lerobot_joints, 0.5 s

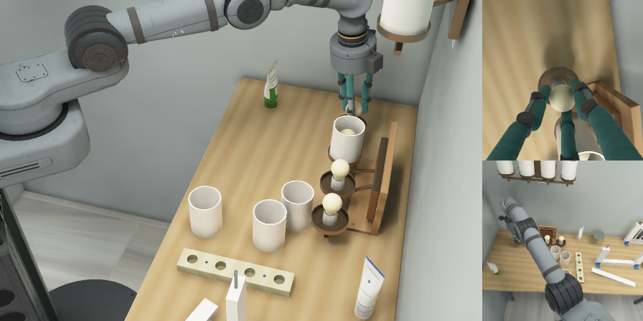R joints -9 14 76 32 -24 77 75, 772 -33 122, 13 -5 -99, 97 -18 14, 37. Torso joints 804. Camera 120 -940 1010, 26 67 -70, 93 -37 0
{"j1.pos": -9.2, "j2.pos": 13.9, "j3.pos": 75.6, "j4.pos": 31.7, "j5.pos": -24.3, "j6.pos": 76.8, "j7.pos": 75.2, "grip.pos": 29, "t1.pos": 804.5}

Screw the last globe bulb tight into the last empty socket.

{"j1.pos": -15.6, "j2.pos": 22.6, "j3.pos": 79.1, "j4.pos": 23.7, "j5.pos": -24.8, "j6.pos": 81.9, "j7.pos": 134.7, "grip.pos": 27, "t1.pos": 804.6}
